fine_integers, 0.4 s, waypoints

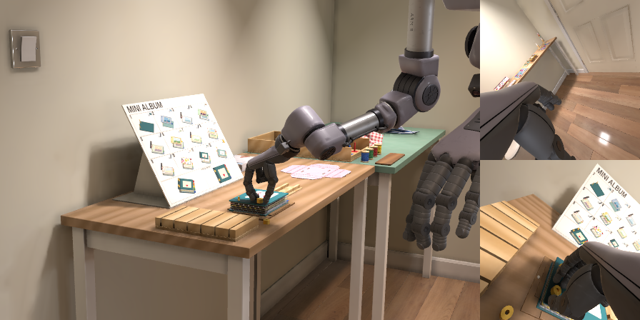R 342 -421 52, 2 -5 -100, 46 -89 5, 19, tips 15 29 124, 22 64 125, 5 63 125, -12 42 59, -28 40 53. L 592 425 239, 0 0 -100, -100 0 0, 96, tips 15 12 123, 26 -105 124, 5 -106 125, -16 -106 122, -40 -102 103. Base. Camera 1124 891 439, -47 -86 -19, -88 48 1
34199,-42061,5183,30051,7331,76,1906,1530,2926,12404,2195,6359,12490,500,6305,12456,-1159,4151,5871,-2758,3960,5337,59245,42527,23914,22204,-22208,-6,9600,1503,1199,12308,2592,-10544,12443,500,-10620,12530,-1612,-10634,12168,-3972,-10202,10318,0,0,0

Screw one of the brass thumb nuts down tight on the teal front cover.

34068,-42060,5259,24265,19349,465,2000,1523,2958,12414,2182,6430,12489,500,6452,12457,-1155,4046,6489,-2749,3829,5878,59299,42487,23917,22214,-22215,0,9600,1500,1196,12309,2592,-10541,12444,500,-10617,12530,-1612,-10634,12168,-3972,-10201,10319,-5,-25,1
